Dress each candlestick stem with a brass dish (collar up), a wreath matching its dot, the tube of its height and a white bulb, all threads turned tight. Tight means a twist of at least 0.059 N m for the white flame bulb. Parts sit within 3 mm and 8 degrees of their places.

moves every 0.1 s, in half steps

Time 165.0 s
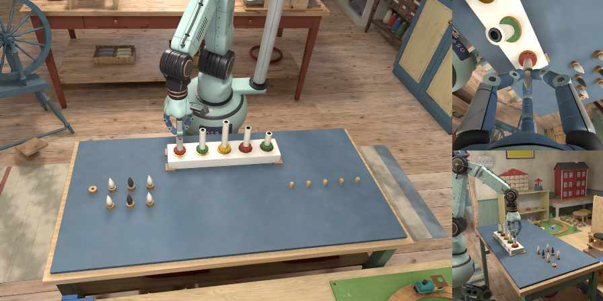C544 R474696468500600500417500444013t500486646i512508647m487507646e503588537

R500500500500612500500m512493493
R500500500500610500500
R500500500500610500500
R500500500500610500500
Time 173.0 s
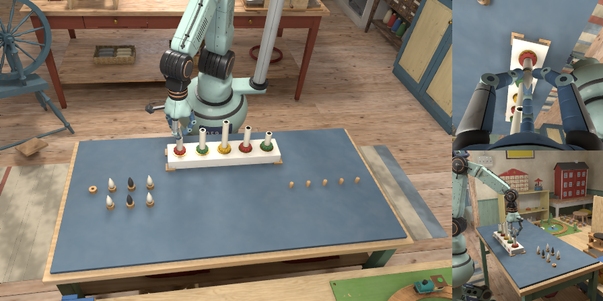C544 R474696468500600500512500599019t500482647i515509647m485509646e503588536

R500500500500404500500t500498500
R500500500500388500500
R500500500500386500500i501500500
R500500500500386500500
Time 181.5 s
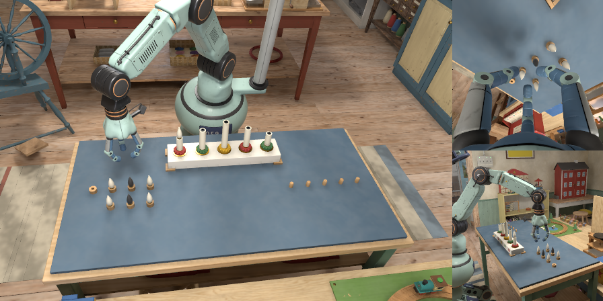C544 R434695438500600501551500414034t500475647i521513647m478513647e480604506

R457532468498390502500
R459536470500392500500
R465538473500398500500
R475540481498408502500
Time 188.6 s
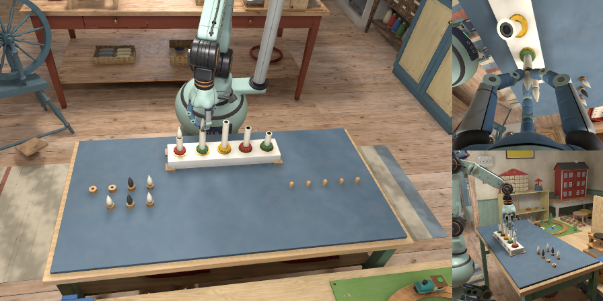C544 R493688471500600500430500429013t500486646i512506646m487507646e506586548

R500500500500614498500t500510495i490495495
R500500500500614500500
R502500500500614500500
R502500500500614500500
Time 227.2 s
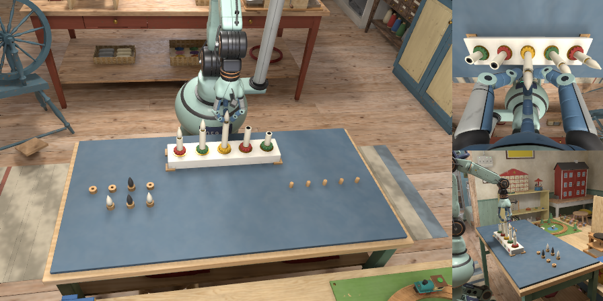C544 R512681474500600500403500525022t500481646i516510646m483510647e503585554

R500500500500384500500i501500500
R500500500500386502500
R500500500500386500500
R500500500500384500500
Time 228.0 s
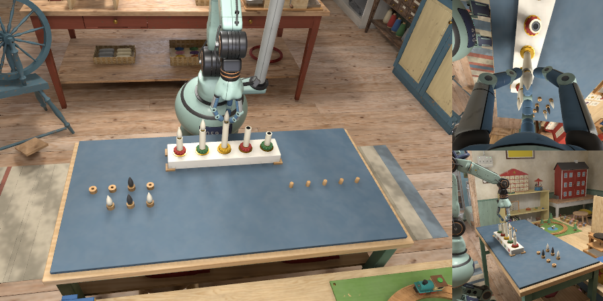C544 R512681474500600500482500402023t500480647i517510646m483510647e503585554

R500500500500384500500
R500500500500384500500
R500500500498384500500
R500500500498386500500
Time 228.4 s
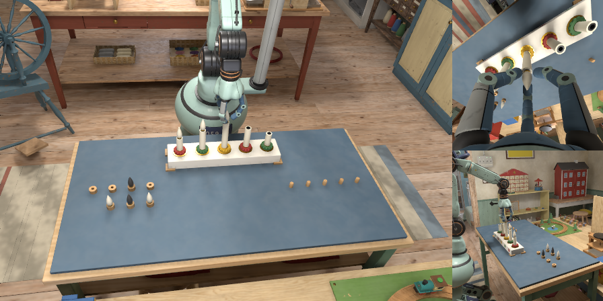C544 R512681474500600500573500432023t500480647i517510646m483510647e503585554

R500500500500386502500
R500500500500386502500
R500500500500386500500
R500500500500384500500
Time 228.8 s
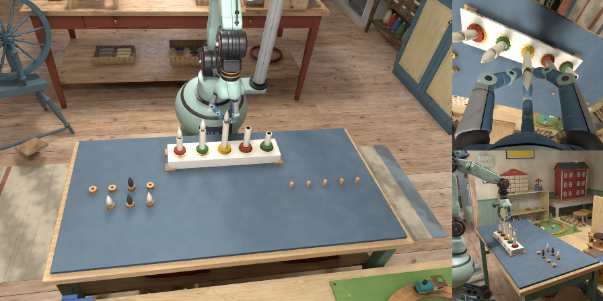C544 R512681474500600500599500512023t500480647i517510646m483510647e503585554

R500500500500384500500
R500500500498384500500
R500500500498386500500
R500500500500384502500
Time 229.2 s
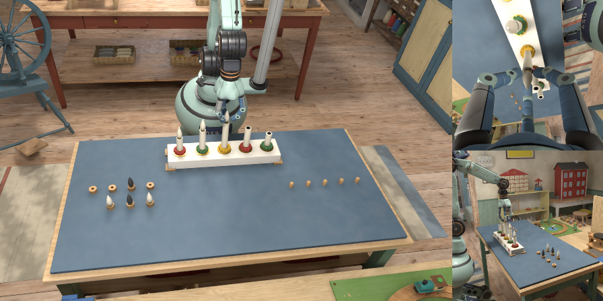C544 R512681474500600500555500584023t500480647i517510646m483510647e503585555

R500500500500392502500t500505500i496498500m504497500
R500500500500424500500
R500500500500460500500t500505500i496498500m504497500
R500500500500484500500t500501500i496498500m505498500
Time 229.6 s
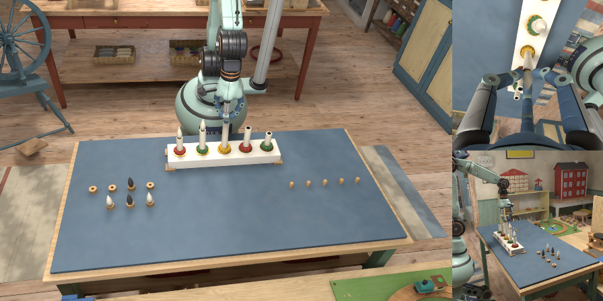C544 R512681474500600500508500600016t500484647i514508647m486507647e503585554

Ri500499500m503499500
Rt500505497i495497497m505498497
Rt500509496i491494495m509495495
R500500500500508500500
R500500500500546500500
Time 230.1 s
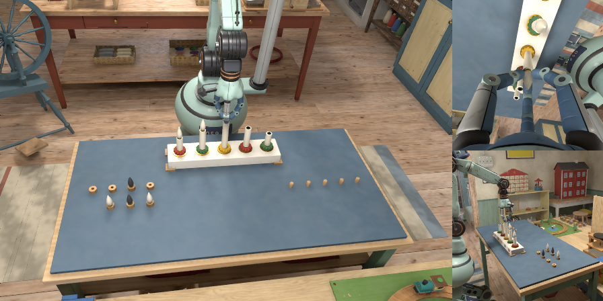C544 R512681474500600500509500600013t500485646i513508646m488507647e503585554

R500500500500588500500m508495495
R500500500500606500500i490495495m509495495
R500500500500610500500t500509496i489494494m510494494
R500500500500612500500t500510495i488493493m511493493
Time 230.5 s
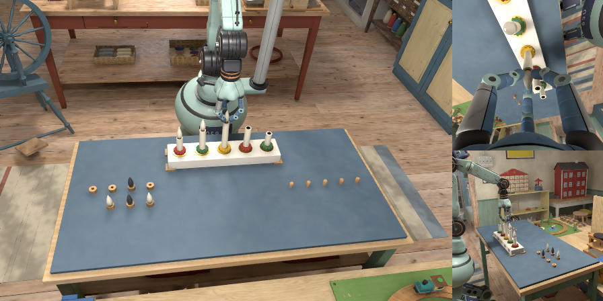C544 R512681474500600500575500566013t500485647i513508646m488507646e503585554

R500500500500610498500
R500500500500610498500
R500500502500612500500
R500500502500610500500
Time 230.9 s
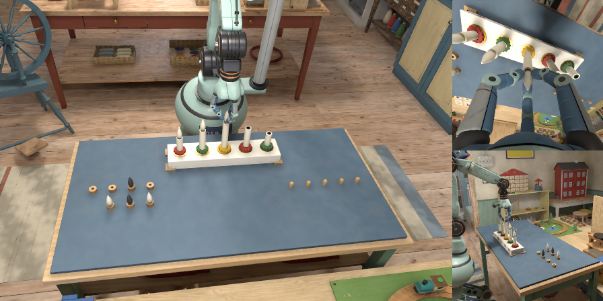C544 R512681474500600500599500488013t500486646i513507646m488507646e503585554

R500500500500610500500
R502500500502610498500
R502500500502610498500
R500500500500608500500
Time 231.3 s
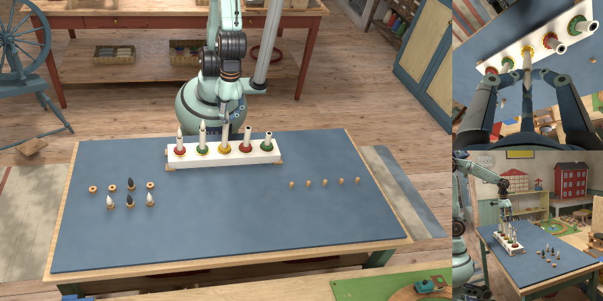C544 R512681474500600500557500418013t500486646i513507646m488506646e503585554

R502500500500608500500
R502500500500612500500
R500500500500610498500
R502500500500610498500
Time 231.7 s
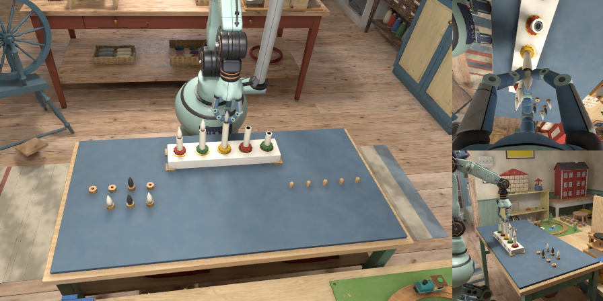C544 R512682474500600500487500401013t500486646i512508646m487506646e503585554

R502500500500610500500
R502500500500610500500
R500500500500610500500
R500500500500610500500
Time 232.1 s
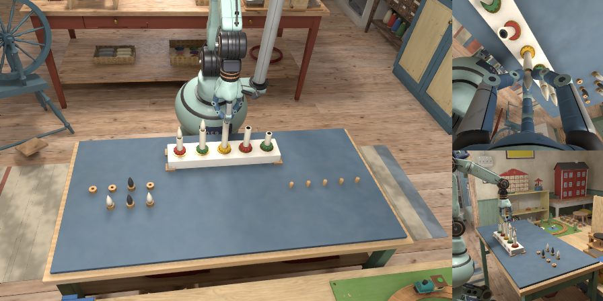C544 R512682474500600500412500453013t500486646i512508646m487507646e503585554

R502500500500610500500
R500500500500610500500
R500500498500608500500
R500500498500608500500
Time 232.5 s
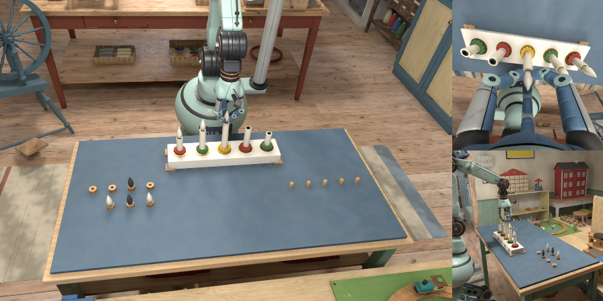C544 R512682474500600500406500533013t500486646i513508646m487507646e503585554

R500500500500612500500
R500500500500612500500
R500500500500602500500t500507497i492494496m509495496
R500500500500562500500t500502499i497498499m503498499
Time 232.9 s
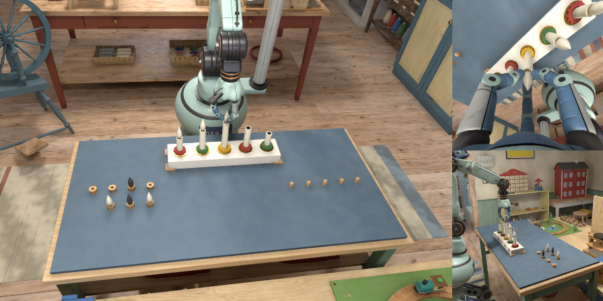C544 R512682474500600500460500592013t500486646i513508646m488507646e503585554

R500500500500518500500t500499500i501501500m499500500
R500500500500490500500t500497500i502502500m497501500
R500500500500474500500t500497500i503502500m497502500
R500500500500442500500
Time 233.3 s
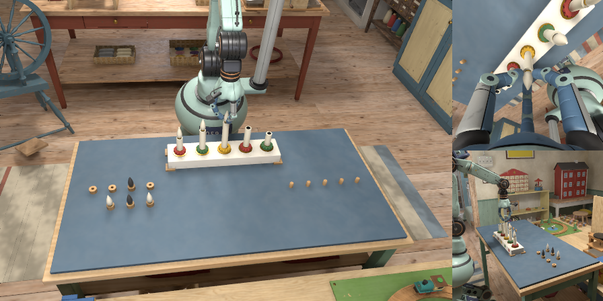C544 R512682474500600500459500591018t500483646i515509646m485508646e503585554

R500500500500410500500t500498500
R500500500500396500500i501500500m499501500
R500500500500396500500t500499500m499501500
R500500500498394500500t500499500
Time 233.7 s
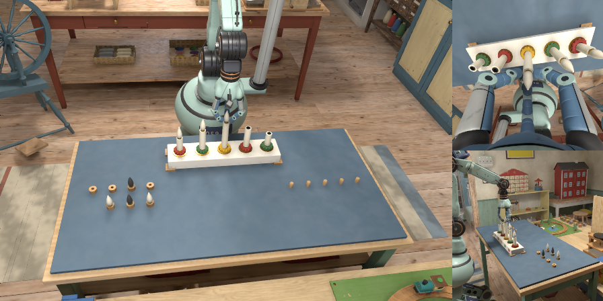C544 R512682474500600500408500540022t500481646i516510646m484509646e503585554

R500500500498396500500i501500500
R500500500500396500500
R500500500500394500500
R500500500500394500500
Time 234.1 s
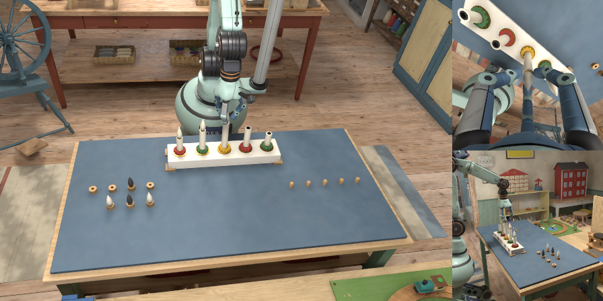C544 R512682474500600500404500472023t500480646i517510647m483510647e503585554

R500500500500394502500
R500500500500394502500
R500500500500394500500
R500500500500394500500
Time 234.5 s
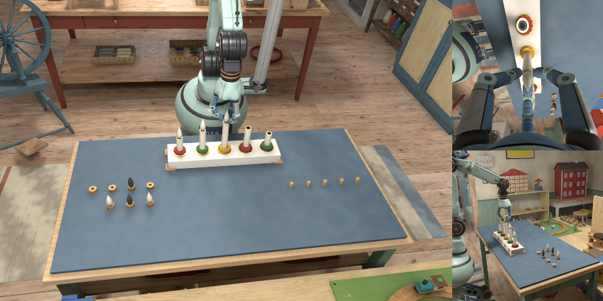C544 R512682474500600500464500407023t500480646i517510647m483510647e503585554

R500500500500394500500
R500500500500394500500
R500500500500392500500
R500500500500392500500
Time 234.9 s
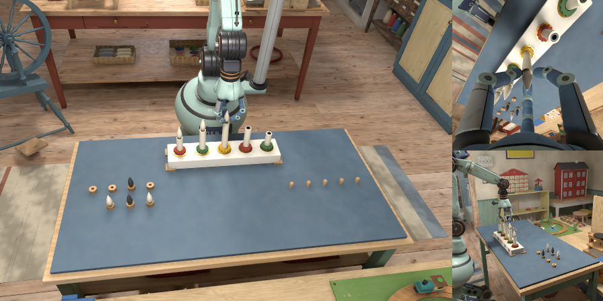C544 R512682474500600500543500410023t500480646i517510647m483510647e503585554

R500500500500394502500
R500500500498394502500
R500500500500402500500t500505500i496498500m504498500
R500500500500430500500
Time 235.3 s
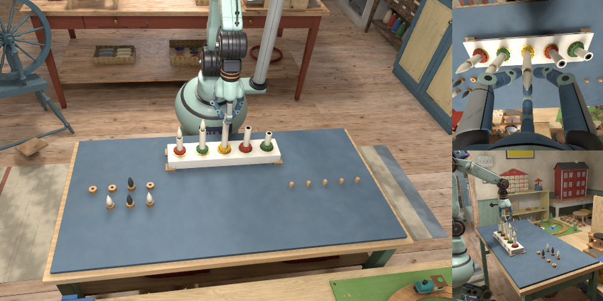C544 R512682474500600500594500467022t500481646i517510647m484509647e503585554

R500500498500462500500t500505500i496498500m504498500
R500500500500484500500t500499500i496497500m504497500
R500500500t500499500i496497500m505497500
Rt500503499i498499499m502499499
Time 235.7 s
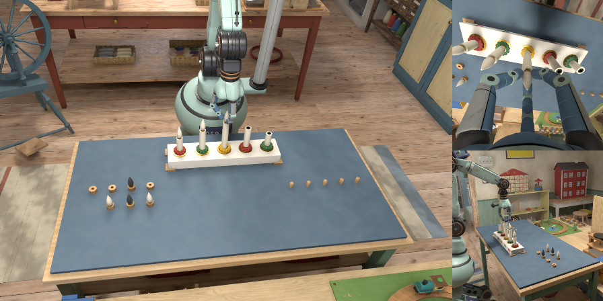C544 R512681474500600500599500484015t500483647i513507647m487507648e503585554

Rt500507497i494497496m507496496
R498500500500508500500t500511496i489494493m511494493
R500500500500542500500t500511495i488493492m513493492
R500500500500578500500i488493493
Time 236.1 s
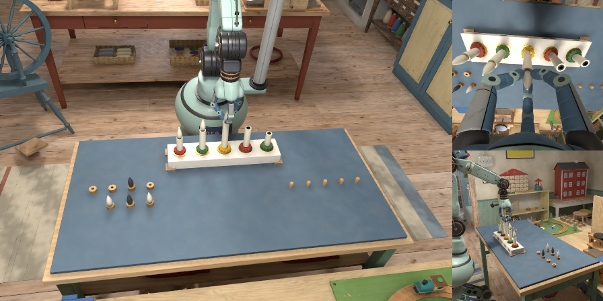C544 R512682474500600500593500463013t500485646i512507646m488507646e503585554

R500500500500594500500
R500500500500596500500
R500500500500598500500
R500500500500598498500
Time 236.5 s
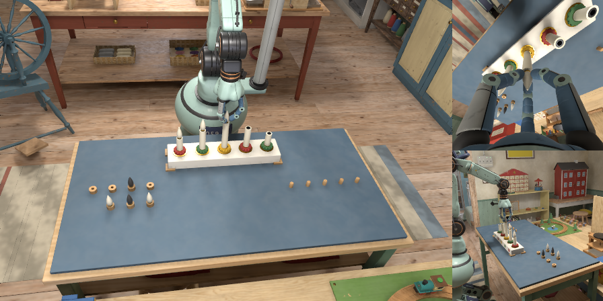C544 R512682474500600500543500410013t500485646i512507646m488507646e503585554

R500500500500596498500
R500500500500598500500
R502500500500598500500
R502500500500598498500
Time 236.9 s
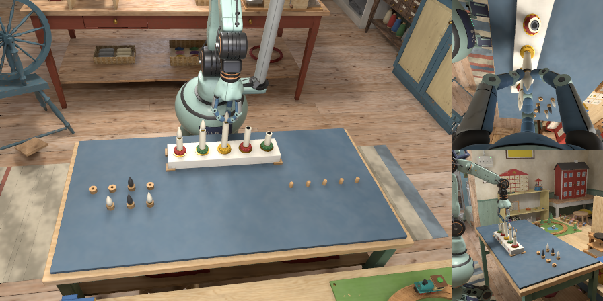C544 R512682474499600500480500402013t500485646i512507646m488507646e503585554

R500500500500596498500
R500500500500594500500
R502500500500572500500
R502500500500548500500
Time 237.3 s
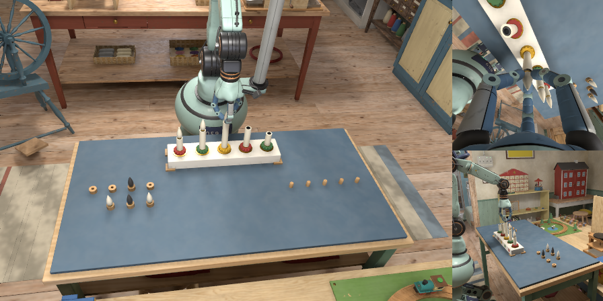C544 R512682474500600500422500438013t500486646i512508646m488508646e503585554

R500498500500540500500
R500498500500536500500
R500500500500536500500i488494493
R500500500500536500500
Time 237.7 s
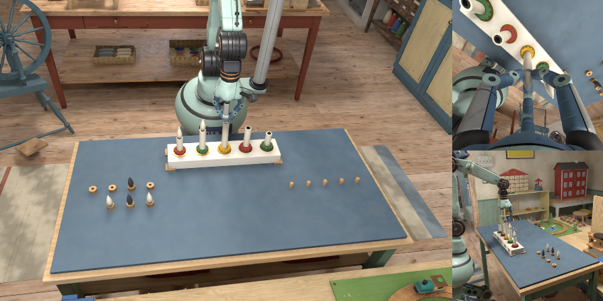C544 R512682474500600500407500462013t500486646i512508646m488508646e503585554

R502498500500536500500t500507497i492497496m508495496
R502498500500536500500
R500500500500536500500
R500500500500536500500i491496496m508494495
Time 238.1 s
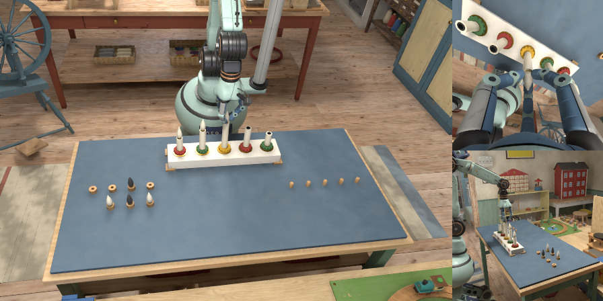C544 R512682474500600500401500486013t500486646i513508646m488508647e503585554

R500498500500536500500
R500500500500536500500
R500500500500536500500
R500498498500534500500
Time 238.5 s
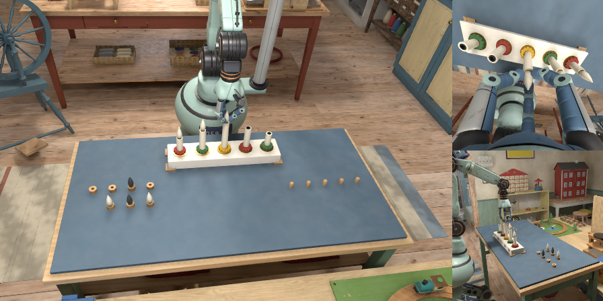C544 R512682474500600500401500517013t500486646i514507646m489509646e503585554

R500500498500526500500i488498495m507492496
R500500500500516500500t500508496i487498494m508491494
R500498500500512500500t500507497i489499495m507491495
R500500500500512500500t500508496i487498494m508490494
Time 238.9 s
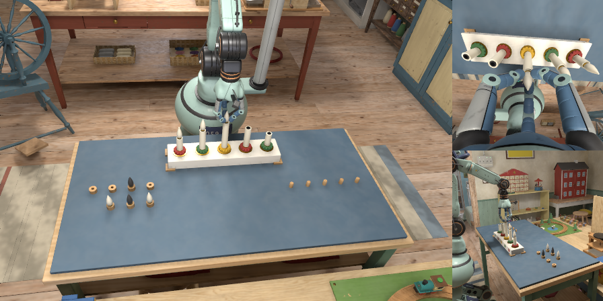C544 R512682474500600500405500530013t500486646i513507646m489510646e503585554

R500500500498512500500t500509496i486498494m509489494
R500498500500512500500i485498493m510489493
R500498500500512500500
R500500500500512500500t500509495m510488493
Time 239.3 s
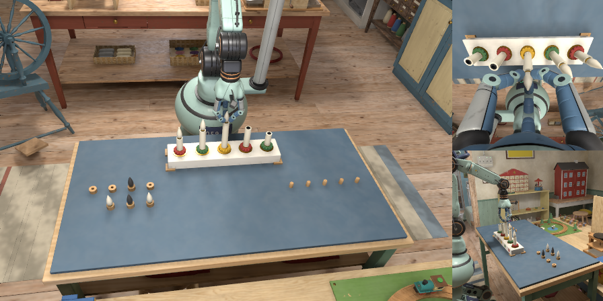C544 R512682474500600500408500538013t500486646i513507646m489509646e503585554

R500498500500514500500i485499493m509488493
R500498500500514500500
R500500500500512500500
R500498500500512500500
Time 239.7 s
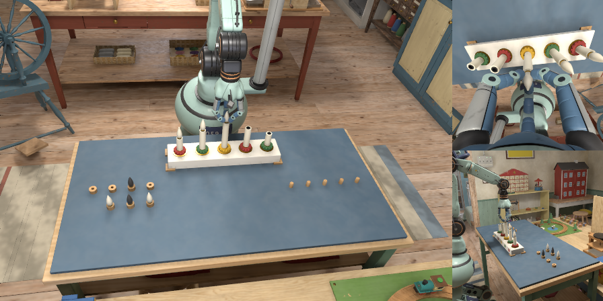C544 R512682474500600500411500546013t500486646i513507646m489509646e503585554

R500498500500512500500
R500500500500496500500i484500494
R500500500500492500500m508487494
hold
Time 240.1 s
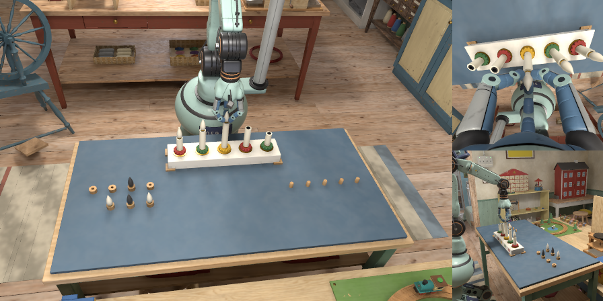C544 R512682474500600500411500546014t500485646i513507647m488509647e503585554

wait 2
Rt500506497i491498496m506493496
Rt500501499i498500499m501498499
Rt500498500i501501500m499501500
Rt500497500i503502500m497502500
Rt500494500i505504500m494502500
Rt500494501i506504500m494501500
Ri504502500
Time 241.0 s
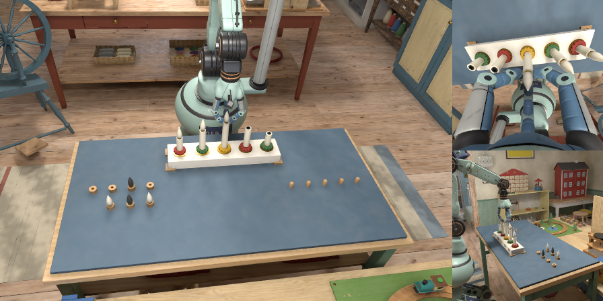C544 R512682474500600500411500546025t500480646i518510647m483511647e503585554

Rm498500500
R500492500
R500472500
R498452498500496500500t500497500i502502500m497501500
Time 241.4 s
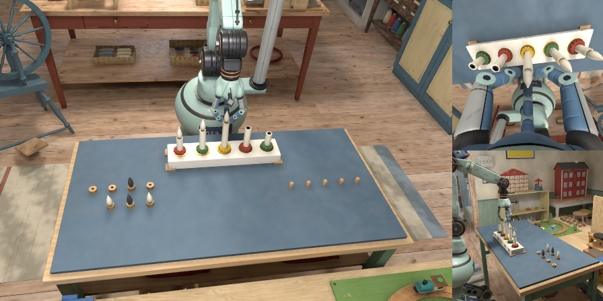C544 R512679474500600500411500547028t500478647i519511647m481511647e503585555

R490440494500484500500
R473446481500466500500
R442470458500440500500
R418496439500416502500
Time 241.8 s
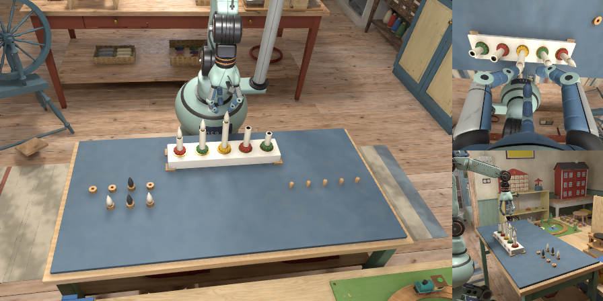C544 R508669471500600500404500529033t500475647i521513647m478512647e504585554

R403512430500402502500
R399520430500398502500
R399526428500398502500
R401530428498398502500
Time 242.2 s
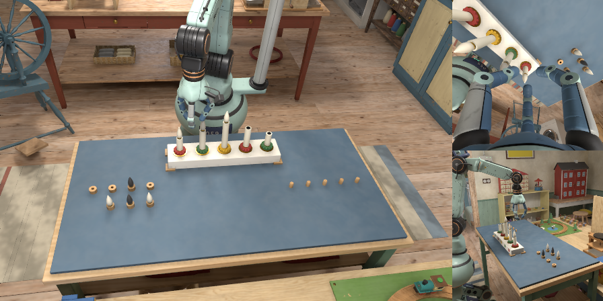C544 R484672454500600501414501449034t500475647i521513647m478512647e504588536

R401534428498396502500
R401536430498396502500
R401538430498396502500
R403540432500398502500
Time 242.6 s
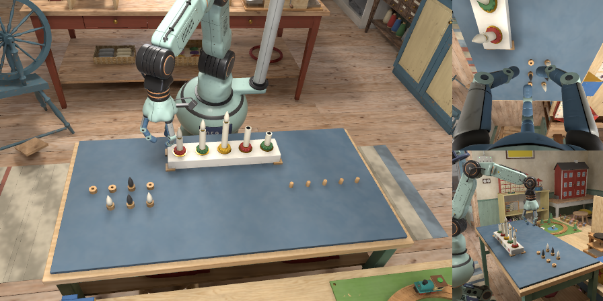C544 R462680439501600500475500403034t500475647i521513647m478512647e495595517

R403544430500398502500
R407548430498398502500
R409552434498398502500
R411558435498398502500
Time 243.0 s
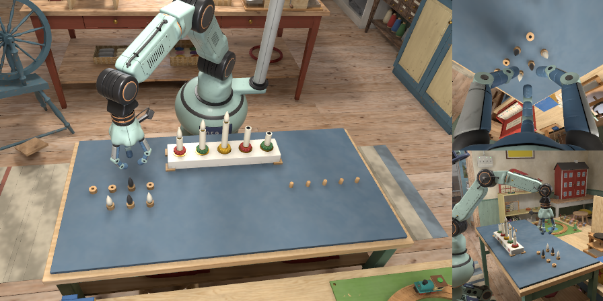C544 R441689424501600501550501414034t500475647i521513647m478512647e481609499

R418568439498400502500
R432574449498408502500
R457566466498428502500
R481548483498454500500
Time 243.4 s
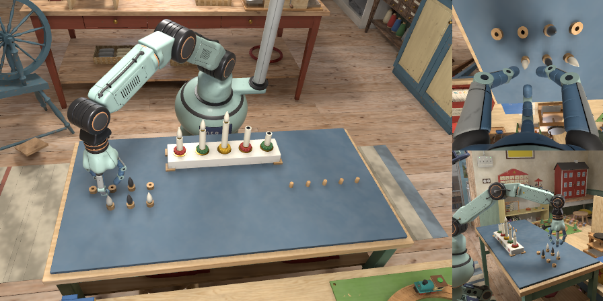C544 R427703414500600501591500459034t500475647i521513647m478512647e470626487

R496524494498478500500
R500508498
hold
hold
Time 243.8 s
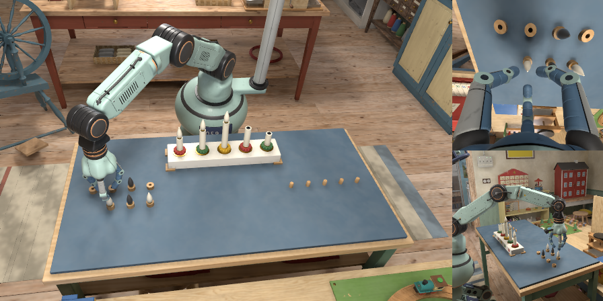C544 R426707413500600500596500473034t500475647i521513647m478512647e469628486

R502520500
R502540498
R500550498
R500548498t500507500i495497500m505497500
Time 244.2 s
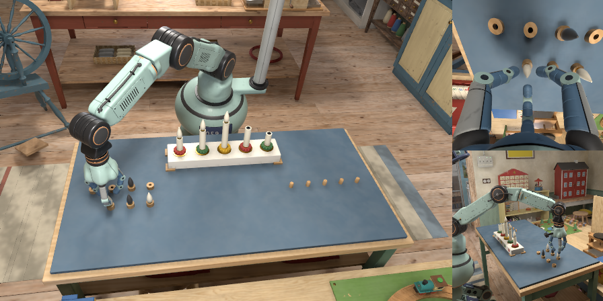C544 R426714413500600500596500473034t500475647i521513647m478512647e469630485

R500536500t500513500i490494500m511494500
R500524500i490494500
R500512500t500504498i495497498m505497498
Rt500506496i491495495m508495495
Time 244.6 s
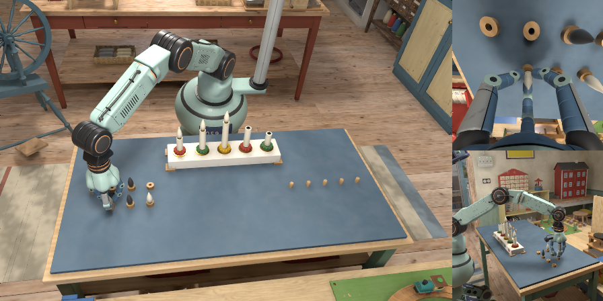C544 R426720413500600500596500472015t500485647i514508647m486508647e468632484

Rt500510495i488493493m512493493
hold
hold
hold
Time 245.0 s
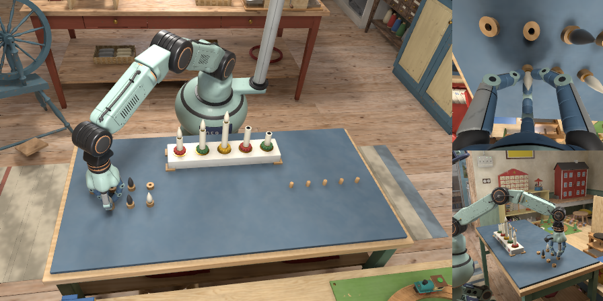C544 R426720413500600500596500472013t500486646i513507646m487507646e468632484

R502498500
R502484500
R504466500
R518444503
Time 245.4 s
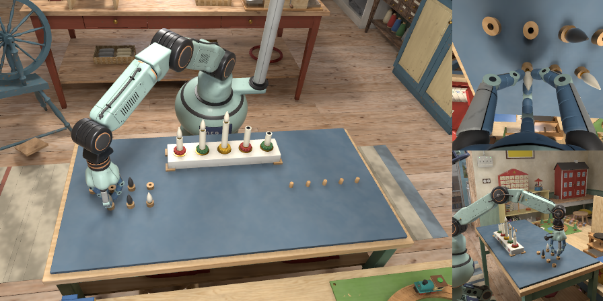C544 R426717413500600500596500472013t500486646i513508646m487507646e469630485

R538430508
R567426515500502500500
R589426522
R599432530500502498500
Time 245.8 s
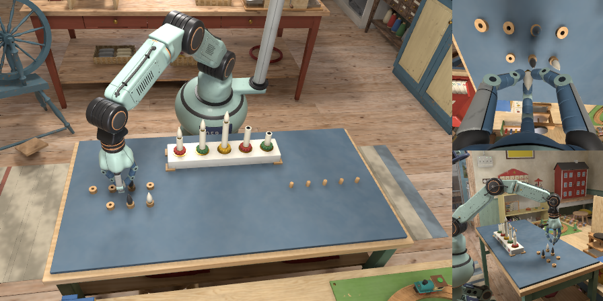C544 R440701416500600500596500472013t500486646i513508646m487507646e478617492

R601440534500502498500
R606444540500502498500
R604450544
R604454548502502498500
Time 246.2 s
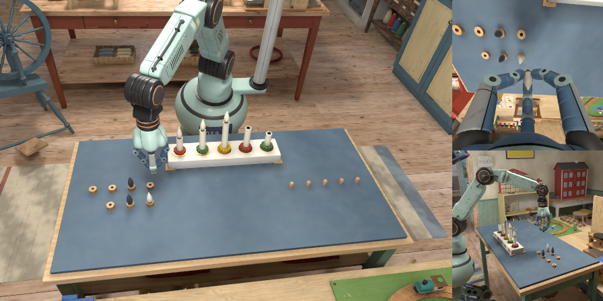C544 R463688424500600499595499470013t500486646i513508646m487507646e491603504

R604456552
R604460556502502498500
R604462560500504498500
R601466562
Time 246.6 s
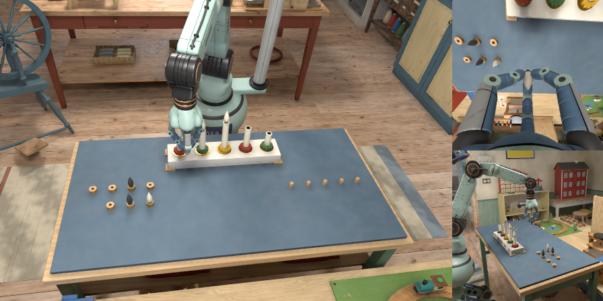C544 R486679437501600498595499468013t500486646i513508646m487507646e501593520

R601470566502502498500
R599476570
R599480574502502498500
R595486576
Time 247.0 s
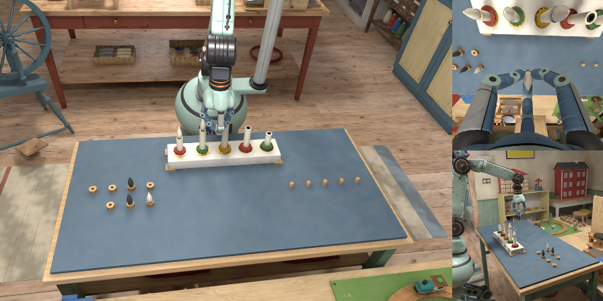C544 R508673452501600498594499467013t500486646i513508646m487507646e505588537

R593496580502502498500
R589510585
R579526581500502496500
R557542566
